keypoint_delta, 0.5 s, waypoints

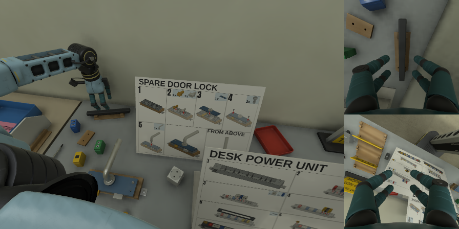R 418 253 24, 0 100 0, -96 0 -28, 35, tips 19 -26 131, 19 26 131, -19 26 131, -19 -26 131. L -298 510 491, 0 100 -1, -10 1 99, 48, tips 19 32 131, 19 -32 131, -19 -32 131, -19 32 131. Base. Head 29 50. Camera 601, 0 77 64, 100 0 0

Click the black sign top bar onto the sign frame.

R500500500505500501496500498t500499500i500500500m500500500r500499500 L500509500502500497501501505t500500500i500500500m500500500r500500500 B500500500
